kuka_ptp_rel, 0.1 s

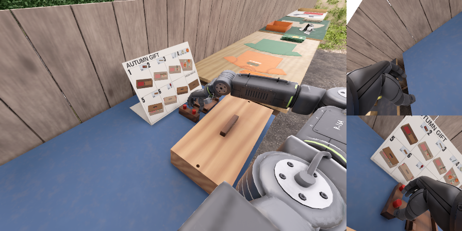R joints 90 100 -97 113 79 -44 14, 440 -462 78, 4 1 -100, 100 6 5, 41, tips 12 12 105, 18 66 105, 3 66 105, -11 67 102, -24 68 92. L joints 93 127 -72 140 82 -75 38, 282 457 192, 0 0 -100, -92 -40 0, 44, tips 13 -11 105, 17 -67 105, 3 -68 105, -11 -68 102, -24 -70 92. Torso joints 629. Base. Head -40 43. Camera 114 -54 505, 56 -47 -68, -64 -76 0

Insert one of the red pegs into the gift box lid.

R: GRIP(50.0)
R: SET_thumb({thumb_x -1.0, thumb_y -6.0, thumb_z 0.0})
R: SET_index({index_x 1.0, index_y 6.0, index_z 1.0})
R: SET_middle({middle_x 0.0, middle_y 4.9, middle_z 0.0})
R: SET_ring({ring_x 0.0, ring_y -8.2, ring_z -2.0})
R: SET_little({little_x 1.0, little_y -2.2, little_z 0.0})
L: GRIP(44.6)
